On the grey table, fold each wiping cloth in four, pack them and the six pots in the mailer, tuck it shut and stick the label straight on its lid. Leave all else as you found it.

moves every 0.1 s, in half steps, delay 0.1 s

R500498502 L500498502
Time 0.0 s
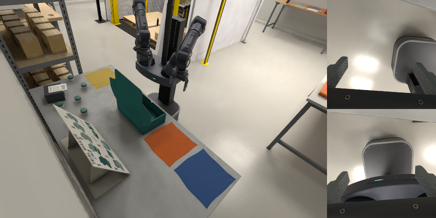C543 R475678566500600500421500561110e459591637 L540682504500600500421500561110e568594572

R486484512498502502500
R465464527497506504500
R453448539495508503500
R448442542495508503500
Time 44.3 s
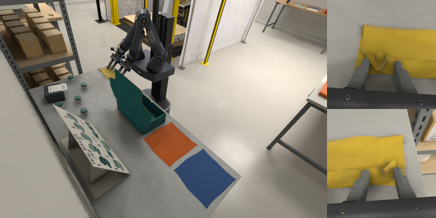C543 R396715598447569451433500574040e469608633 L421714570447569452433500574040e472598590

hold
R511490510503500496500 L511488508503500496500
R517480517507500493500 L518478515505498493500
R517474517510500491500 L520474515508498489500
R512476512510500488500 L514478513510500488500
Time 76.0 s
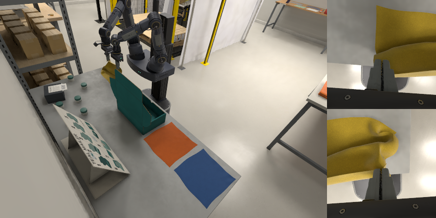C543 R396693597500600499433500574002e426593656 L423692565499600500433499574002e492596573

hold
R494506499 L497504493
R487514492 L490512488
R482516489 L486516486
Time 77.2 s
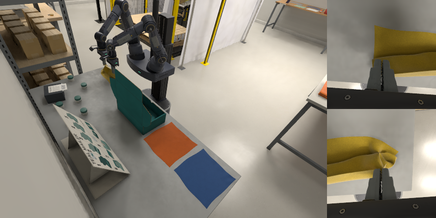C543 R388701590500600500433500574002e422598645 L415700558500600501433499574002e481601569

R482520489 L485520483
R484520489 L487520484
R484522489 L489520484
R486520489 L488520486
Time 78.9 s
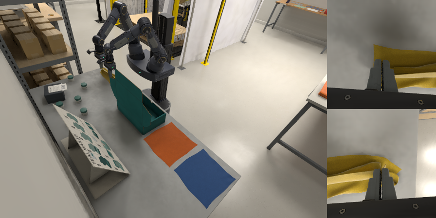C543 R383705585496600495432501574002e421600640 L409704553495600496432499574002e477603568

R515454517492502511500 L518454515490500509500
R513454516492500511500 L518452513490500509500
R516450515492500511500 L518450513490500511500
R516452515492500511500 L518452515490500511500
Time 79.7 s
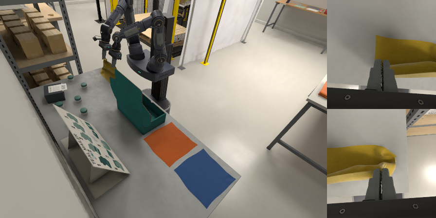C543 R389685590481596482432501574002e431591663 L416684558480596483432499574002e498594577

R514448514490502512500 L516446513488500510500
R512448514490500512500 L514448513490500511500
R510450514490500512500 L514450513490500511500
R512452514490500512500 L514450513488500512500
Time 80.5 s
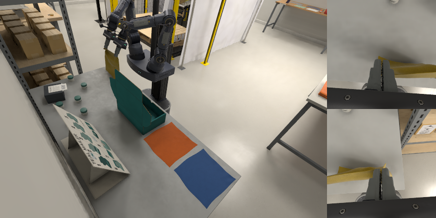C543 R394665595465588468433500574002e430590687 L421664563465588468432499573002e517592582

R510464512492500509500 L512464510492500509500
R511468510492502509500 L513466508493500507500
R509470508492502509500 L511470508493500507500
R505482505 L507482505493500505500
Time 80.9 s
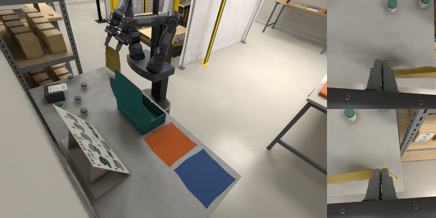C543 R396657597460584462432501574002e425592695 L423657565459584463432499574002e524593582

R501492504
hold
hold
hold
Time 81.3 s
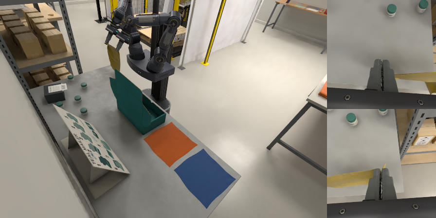C543 R397655598458582461433501574002e423593697 L424654565457582461432500574002e526594582

hold
R500500502
hold
hold
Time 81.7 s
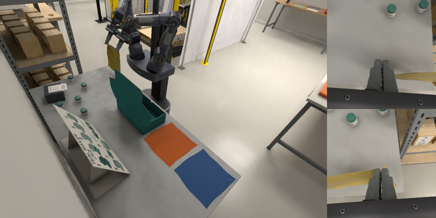C543 R397655598458582461433501574002e423593697 L424654565457582461432500574002e526594582

hold
hold
hold
hold
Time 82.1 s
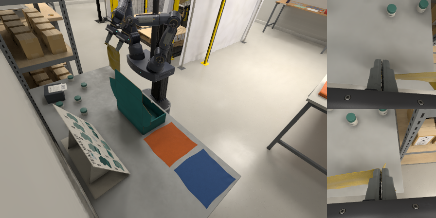C543 R397655598458582461433501574002e423593697 L424654565457582461432500574002e526594582

hold
hold
hold
hold
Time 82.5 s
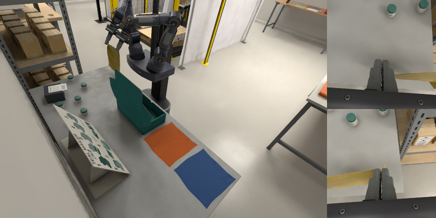C543 R397655598458582461433501574002e423593697 L424654565457582461432500574002e526594582

hold
hold
hold
hold
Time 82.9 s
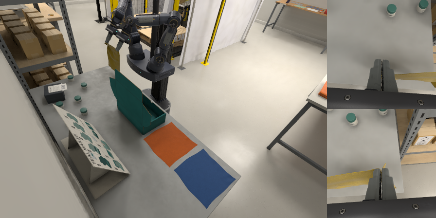C543 R397655598458582461433501574002e423593697 L424654565457582461432500574002e526594582

hold
hold
hold
hold
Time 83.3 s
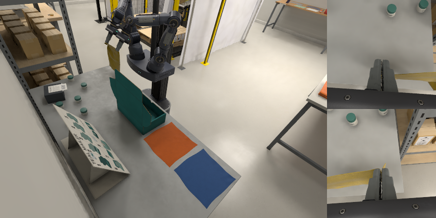C543 R397655598458582461433501574002e423593697 L424654565457582461432500574002e526594582

hold
hold
hold
hold
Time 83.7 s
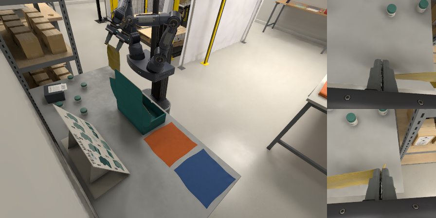C543 R397655598458582461433501574002e423593697 L424654565457582461432500574002e526594582

hold
hold
R496508499 L498508498
R492516497 L495516495
R491518492 L493520491
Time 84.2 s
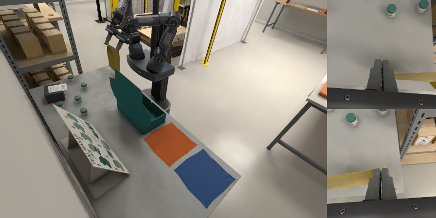C543 R396656597458582461433501574002e423593697 L423655565457582461432500574002e525594582

R489518492 L492518488500500498500
R486516489502500500500e526490476 L488516488
R484514487 L486514486502500498500
R482512485502500498500 L485512483502500498500
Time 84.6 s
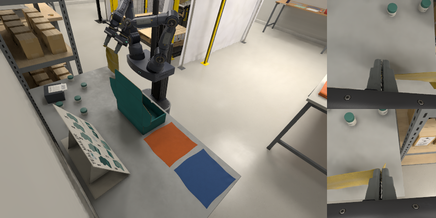C543 R394660595458582461433500574002e427591693 L420659563458582461432500574002e522593582

R480512485 L483512483
R478512484502500498500 L481512483500500498500
R479512482 L481512481500500498500
R479514482502500498500 L481514481503500496500
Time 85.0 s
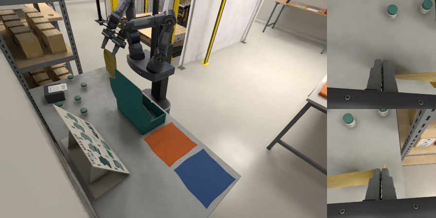C543 R390662591459583462432500574002e431590687 L416662559459583463432500574002e517592581

R477516482 L481516481503500496500
R478518484503502496500 L479518480503500496500
R479520482505502495500 L479520480503500494500
R479522482505500495500 L481522481505500495500
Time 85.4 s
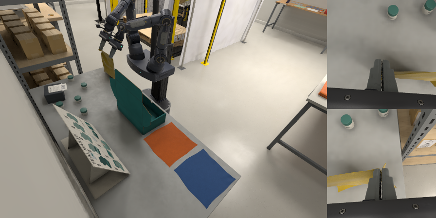C543 R385666587461585464433500574002e433589678 L412665555461585464432500574002e511592580

R477524482505500495500 L481524481505500495500
R477526482505500495500 L481526481505500495500
R477526482505500495500 L479526480503500494500
R477528482505500495500 L479528480505500495500
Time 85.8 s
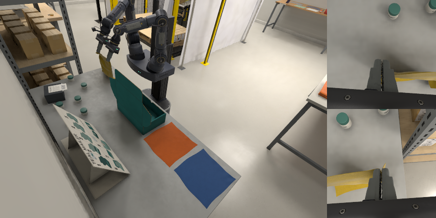C543 R381671583464588467432500574002e433590669 L407670551464588468432500574002e503593579

R477530482505500495500 L479530478505500495500
R477532480505500495500 L479530478505500495500
R477532480505500495500 L479532480505500493500
R477532482505502495500 L479530480503500492500
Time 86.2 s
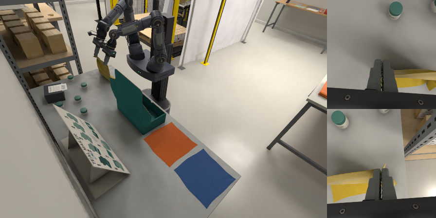C543 R376677578468590470432500574002e430592660 L402676546468590471432499574002e495595576

R477532482505502495500 L479530480503500494500
R477530482505500495500 L481530481505500495500
R477530482505500495500 L481530481505500495500
R477532482505500495500 L479530480505500495500
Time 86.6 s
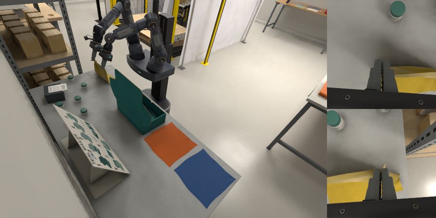C543 R371683574471592474433500574002e426595651 L398683542472592474432500574002e486598573

R479532482505500495500 L481530481505500495500
R479530482507500493500 L481530481505502493500
R480528485507500493500 L483528481505502493500
R480528485508500491500 L483526483508500491500
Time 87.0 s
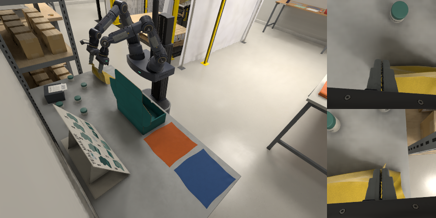C543 R367689570476594478433500574002e421599643 L393689538475594478433500574002e479602569

R480528485508500491500 L483526483508500491500
R480528485508500491500 L483526483508500491500
R480528486507500493500 L483528483508500491500
R480528485508500491500 L483528483508500491500
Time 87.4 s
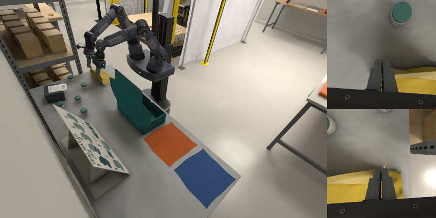C543 R363695566482597483432500574002e416605636 L389695534481597483433500574002e472608565

R480528486508500491500 L485526483507500493500
R482528487508500491500 L485526483507500493500
R484528487508500491500 L486526486506500491500
R484528487507502493500 L486526486506500491500
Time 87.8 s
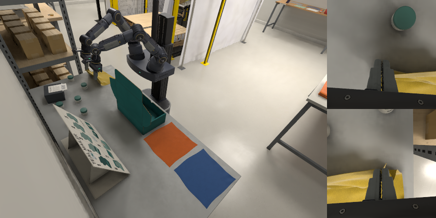C543 R359700563487599488432500574002e410611629 L385700531487598489433499574002e465615561

R484526489507502493500 L486524486508500491500
R484524489507500493500 L488524486507500493500
R486524489505500493500 L488522488505500493500
R486526489505500493500 L490522488505500493500
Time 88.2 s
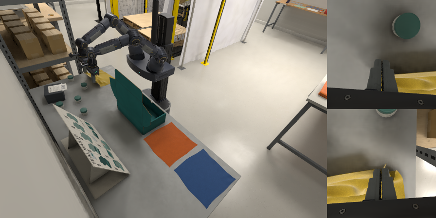C543 R356705560492600494433500574002e405619624 L382705528493600494432500574002e458623558

R487524492505500495500 L490522488505500495500
R487524492505500495500 L490522488505500495500
R487522492505500495500 L489520490505500495500
R487524492505500493500 L491520490505502495500
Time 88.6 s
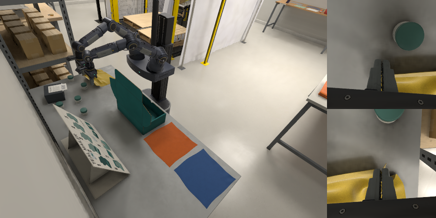C543 R353710557497600497433500574002e401627620 L380710526497600498432500573002e453630557

R491522494505500495500 L493520491503502494500
R494514499503500496500 L497512495503500496500
R498506502
hold
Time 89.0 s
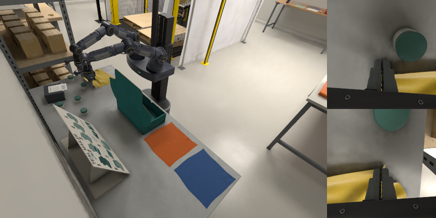C543 R351713556500600500432500574002e398634617 L378713524500600500432500574002e448637556

hold
R500508502 L502508498
R498516502 L502514498
R496520501 L502518498
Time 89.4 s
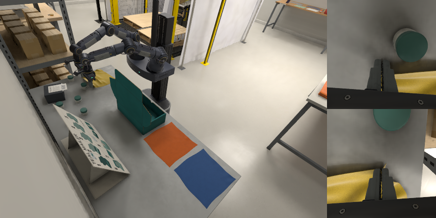C543 R351714556500600500432500574002e398634616 L378714524500600500432499574002e448638556

R496520501 L500518498
hold
R500508502 L502504498
hold
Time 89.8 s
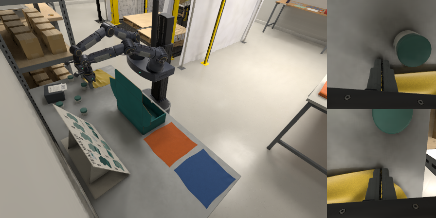C543 R351716556500600500432500574002e397636616 L378716524500600500432499574002e448639555

hold
R500508502500500500533 L504504501498500500529
hold
hold
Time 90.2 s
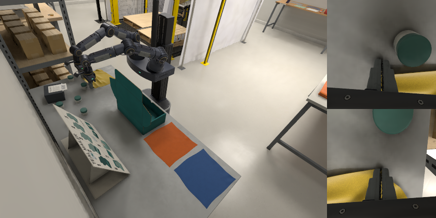C543 R351716555500600500432500574002e397636616 L378716524500600500432500574002e448639555

hold
hold
hold
L500498502
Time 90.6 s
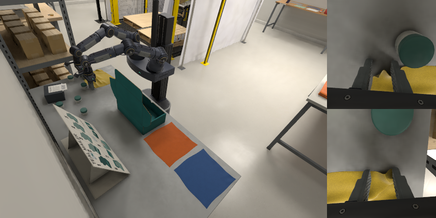C543 R351717556500600500432500574035e397637616 L378717523500600500432500574031e448639555

hold
hold
hold
R503484505500500500505 L504484503500500500510
R505470505 L507468505
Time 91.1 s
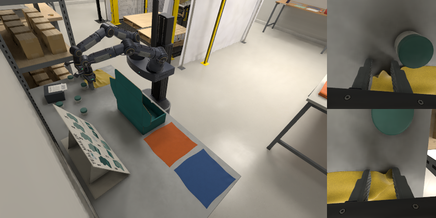C543 R351717556500600500432500574035e397637616 L378717523500600500432500574031e448639555

R507458507 L511458510
R511458510 L512460512
R512456512 L514458513
R514456514 L518454515
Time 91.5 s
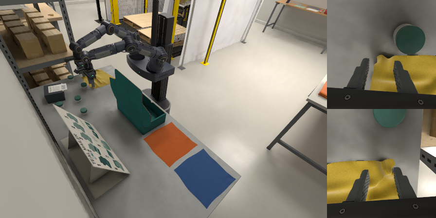C543 R352709557500600500432500574040e398632617 L380709525500600500432500574041e450634556

R517454519 L523452520
R524450524 L528452525
R531448532e528452525 L533448532
R536446539 L539448535
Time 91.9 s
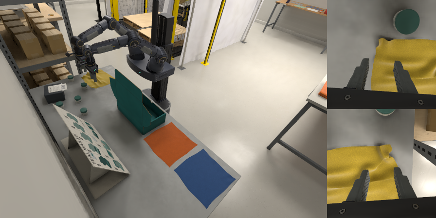C543 R356699561500600500432500574040e402624622 L384699529500600500432500574041e455625558

R539444543 L546446542
R543444548 L549444545
R550442553 L554442550
R555440558 L558440552e562450517
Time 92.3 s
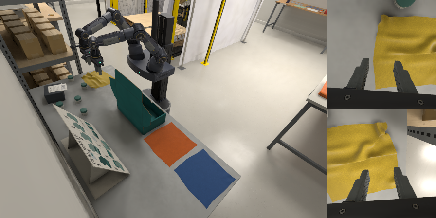C543 R364688570500600500432500574040e409611630 L394688538500600499432500574041e466613562

R558438563 L563438557
R555442560 L562444555
R538460541 L542462540
R513486516 L516486515
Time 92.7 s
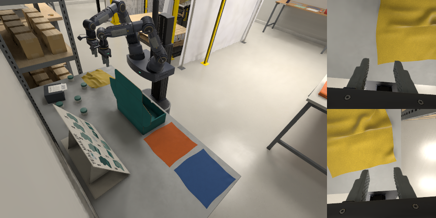C543 R376676582500600499432500574040e417599645 L406676549499600499432500574041e480603567

R500500502
hold
hold
hold
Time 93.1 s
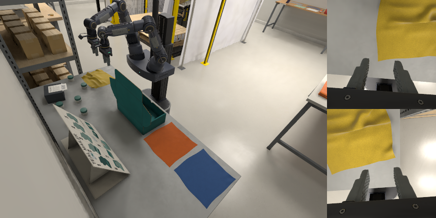C543 R376675583500600500432500574040e417598647 L407675550500600500432500574041e482601568

R502498500 L502498502
R502498500 L502498502
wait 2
R483522481500500500490 L486522524503502509467
R462546461 L468548545505502517500
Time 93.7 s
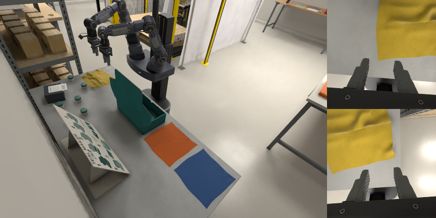C543 R376675583500600500432500574040e418598647 L407675550499600500432500574041e482601568

R450562449 L456562555507502521500
R450560449 L456558555507502521500
R453558452 L458556558506502523500
R453558452 L460556558506502523500
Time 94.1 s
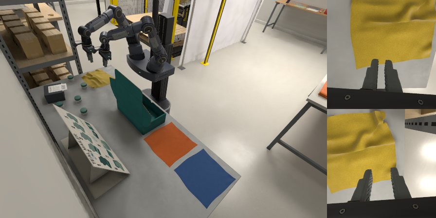C543 R366688572500600501432500574030e411607635 L398688561485599505435487575005e480602568

R453556452 L460556556507502521500
R451558451 L458558556509502522500
R451558451 L458558556509502522500
R455554454 L463552551507502521500
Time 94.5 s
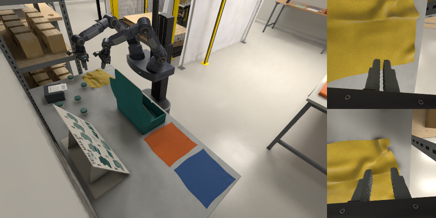C543 R356700561500600501432500574030e403621623 L389700573470595510439473574005e475605567

R472536471 L476532534
R491512490 L492510513501500506500
hold
hold
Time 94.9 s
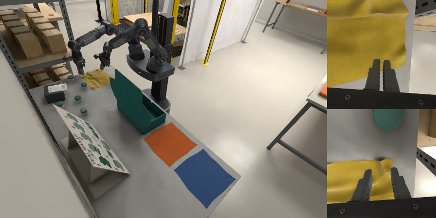C543 R351706556500600500432500574030e398633617 L384706579462592512442466574005e470607567

L502498500
hold
R500498502
R498500502 L500500500
R500500502
hold
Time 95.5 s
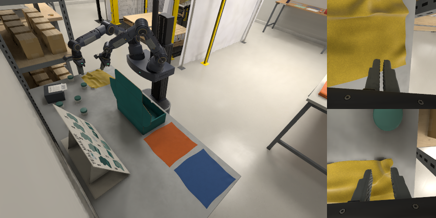C543 R350706556500600500432500574030e398633617 L384706578462592512442466574005e471607567

hold
hold
R496512497 L500512502
R493528495 L497526504
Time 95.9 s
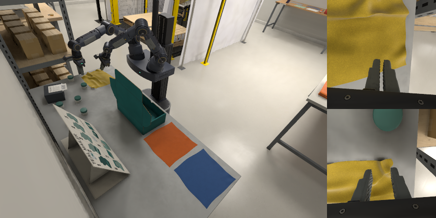C543 R350706556500600500432500574030e398633617 L384706578462592512442466574005e471607567

R491534494 L497534506
R494528497 L499528506
R496524499 L501522504
R500522500 L499518504
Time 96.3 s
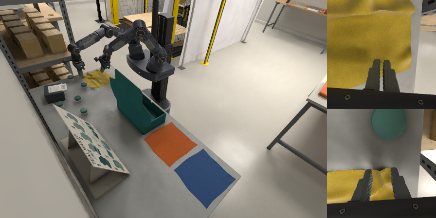C543 R349713555500600500432500574030e396638616 L384713579462592512442466574005e467609567

R500518500 L500514502
R502516500 L500510500
R502512502 L502508500
R502508502 L502506500
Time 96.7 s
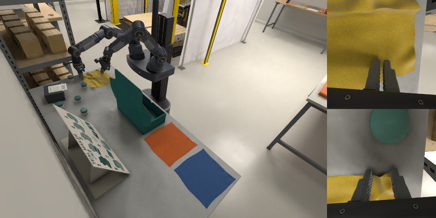C543 R348717555500600500432500574030e395640615 L383716579462592512442466574005e465611567

R502506502500500500497
hold
hold
hold
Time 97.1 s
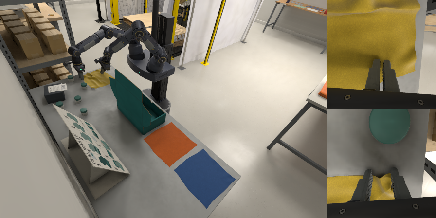C543 R348717555500600500432500574030e395640615 L383716579462592512442466574005e465611567

hold
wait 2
L507504507
L512504512
L515504517
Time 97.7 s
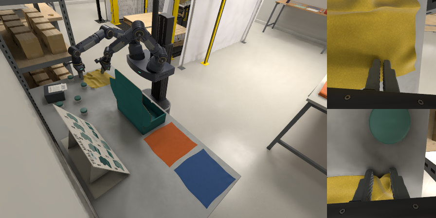C543 R348717555500600500432500574027e395640615 L384716580462592512442466574005e465611567

L515504517
L513504516
L515504517
L516504515
